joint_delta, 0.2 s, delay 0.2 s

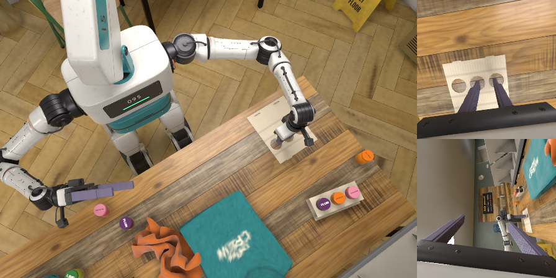R joints -6 63 17 131 -31 34 44, 404 -161 288, 41 89 20, -18 29 -94, 128. L joints 73 66 -59 86 82 -104 -160, 474 448 30, 0 0 -100, 5 -100 0, 38. Torso joints 227. Base. Camera 667 -2 1220, -27 15 -95, 49 87 0

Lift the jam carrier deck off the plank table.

R501500500500500500500500 L476506496507495528501488 B500500500
